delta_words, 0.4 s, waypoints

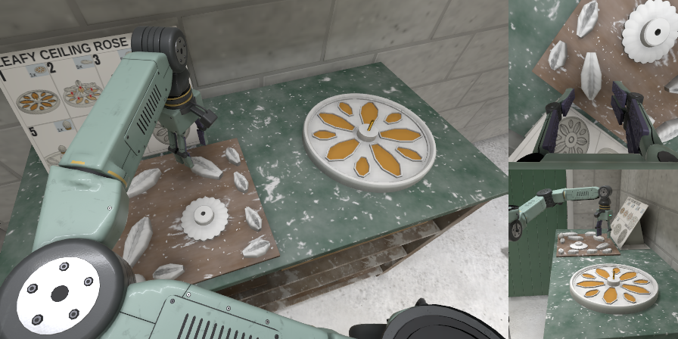R -157 463 407, 1 100 0, -50 0 -87, 62. Base. Camera 553, -2 80 59, 100 2 0

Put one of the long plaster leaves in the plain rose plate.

R left 2 down 6 tipaway 0 open 1 B499500500
